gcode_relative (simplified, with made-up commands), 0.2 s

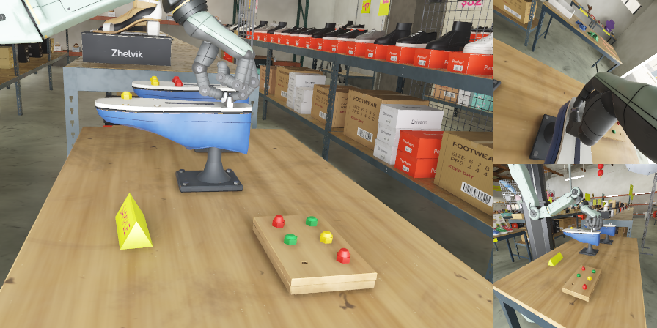R 212 530 160, -1 -1 -100, 59 80 -1, 2, tips 23 41 128, 24 71 131, 8 52 81, -13 49 72. Base. Camera 932 64 297, -77 56 -29, 57 82 6

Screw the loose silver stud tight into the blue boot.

G91 G1 X-1.0 Y-0.5 Z-0.2 A0.0 B-0.2 C-15.4 S0.0
M100 (index) 0.4 -1.0 -0.8
M100 (middle) 0.0 0.7 -1.6
M100 (ring) 0.0 0.9 -1.5
